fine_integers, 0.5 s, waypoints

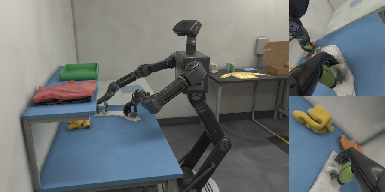R 657 -199 840, 1 -1 -100, 100 7 1, 41, tips 15 19 124, 21 75 125, 4 75 125, -12 75 122, -27 77 109. L 424 -106 842, 2 -2 -100, -61 79 -2, 40, tips 15 -19 124, 21 -74 125, 4 -75 125, -12 -75 122, -28 -77 109. Base. Camera 446 1651 1574, -6 -95 -31, -100 7 -1
65684,-19898,84046,21281,22916,39,4068,1468,1908,12388,2109,7483,12501,378,7469,12519,-1240,7524,12160,-2749,7748,10949,42407,-10595,84178,-10158,29639,-359,4031,1514,-1923,12435,2085,-7442,12534,410,-7466,12531,-1240,-7536,12195,-2754,-7732,10906,0,0,0

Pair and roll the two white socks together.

66493,-19878,84058,21273,22912,41,5633,1463,1013,12388,2111,8314,12503,376,8324,12522,-1251,8373,12158,-2757,8603,10952,41987,-9994,84216,-10159,29641,-352,5622,1503,-1035,12434,2088,-8294,12534,406,-8321,12534,-1241,-8231,12192,-2761,-8540,10909,0,-1,-1
